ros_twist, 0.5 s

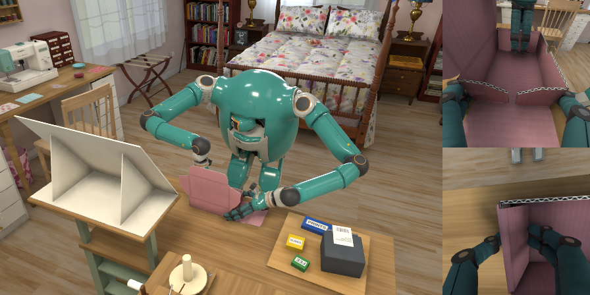R 466 -89 22, 0 -6 -100, 4 100 -6, 33, tips 0 -24 146, 12 25 147, -12 25 147. L 471 72 23, 0 -88 -47, -100 0 2, 122, tips 0 64 146, 12 -78 144, -12 -73 145. Base. Camera 1393 394 884, -79 -33 -52, -39 92 1

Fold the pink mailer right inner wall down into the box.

right_twist: {linear: {x: 0.002, y: -0.006, z: 0.000}, angular: {x: 0.30, y: -0.01, z: 0.00}}
right_gripper: {position: 0.016}
right_thumb: {thumb_x: 0.000, thumb_y: 0.020, thumb_z: -0.007}
right_index: {index_x: 0.000, index_y: -0.016, index_z: -0.005}
right_middle: {middle_x: 0.000, middle_y: -0.013, middle_z: -0.003}
left_twist: {linear: {x: 0.000, y: 0.000, z: 0.000}, angular: {x: 0.00, y: 0.00, z: 0.00}}
left_gripper: {position: 0.107}
left_thumb: {thumb_x: 0.000, thumb_y: 0.002, thumb_z: -0.001}
left_index: {index_x: 0.000, index_y: -0.002, index_z: -0.002}
left_middle: {middle_x: 0.000, middle_y: 0.000, middle_z: 0.000}
cmd_vel: {linear: {x: 0.000, y: 0.000}, angular: {z: 0.000}}
